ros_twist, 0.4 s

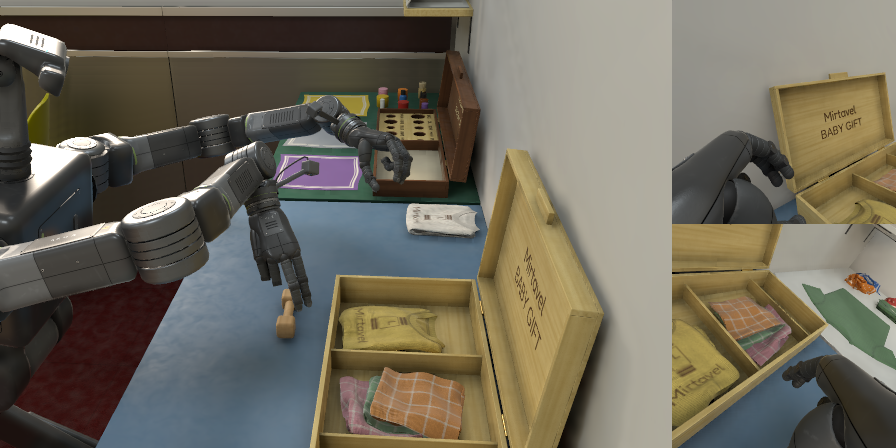R 510 16 929, 14 4 -99, 37 -93 2, 96, tips 15 -12 123, 24 105 124, 7 106 125, -10 40 66, -21 39 60. L 667 258 1023, 22 -68 -70, -84 23 -48, 37, tips 15 -21 124, 24 -73 125, 6 -73 125, -10 -41 66, -21 -39 60. Base. Camera 671 -940 1561, -8 88 -47, 100 8 -1

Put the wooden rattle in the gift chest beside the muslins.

right_twist: {linear: {x: -0.048, y: 0.118, z: -0.055}, angular: {x: 0.01, y: 0.13, z: -0.59}}
right_gripper: {position: 0.096}
right_thumb: {thumb_x: 0.000, thumb_y: 0.000, thumb_z: 0.000}
right_index: {index_x: 0.000, index_y: 0.000, index_z: 0.000}
right_middle: {middle_x: 0.000, middle_y: 0.000, middle_z: 0.000}
right_ring: {ring_x: 0.000, ring_y: 0.000, ring_z: 0.000}
right_little: {little_x: 0.000, little_y: 0.000, little_z: 0.000}
left_twist: {linear: {x: 0.020, y: 0.110, z: 0.012}, angular: {x: -0.12, y: -0.13, z: -0.10}}
left_gripper: {position: 0.037}
left_thumb: {thumb_x: 0.000, thumb_y: 0.000, thumb_z: 0.000}
left_index: {index_x: 0.000, index_y: 0.000, index_z: 0.000}
left_middle: {middle_x: 0.000, middle_y: 0.000, middle_z: 0.000}
left_ring: {ring_x: 0.000, ring_y: 0.000, ring_z: 0.000}
left_little: {little_x: 0.000, little_y: 0.000, little_z: 0.000}
cmd_vel: {linear: {x: 0.000, y: 0.000}, angular: {z: 0.000}}
